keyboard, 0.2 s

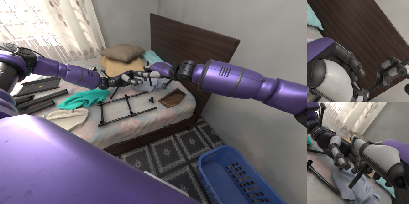R -4 476 661, -24 91 33, -54 -41 74, 0, tips 112 168 139, 41 141 184, 7 147 194, -23 137 185, -56 120 159. L -94 488 730, 91 0 -42, -42 1 -91, 35, tips 27 -51 218, 41 -112 219, 11 -112 219, -17 -70 115, -38 -68 104. Camera 671, 0 72 69, 100 1 0

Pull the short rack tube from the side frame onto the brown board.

-
